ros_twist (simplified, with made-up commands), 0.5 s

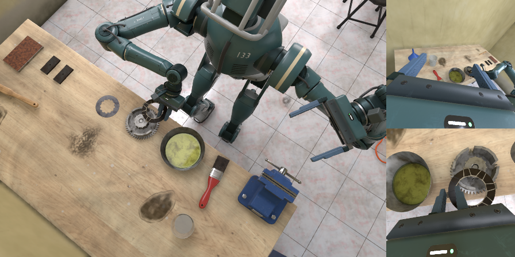R 405 -94 75, 56 3 -83, 4 -100 0, 22. L 321 338 469, 80 -53 -29, -53 -84 6, 110. Camera 621 208 1130, -22 -16 -96, -58 81 0

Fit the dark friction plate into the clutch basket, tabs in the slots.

right_twist: {linear: {x: -0.003, y: -0.018, z: -0.001}, angular: {x: 0.00, y: 0.00, z: -0.07}}
right_gripper: {position: 0.000}
left_twist: {linear: {x: 0.000, y: 0.000, z: 0.000}, angular: {x: 0.00, y: 0.00, z: 0.00}}
left_gripper: {position: 0.110}
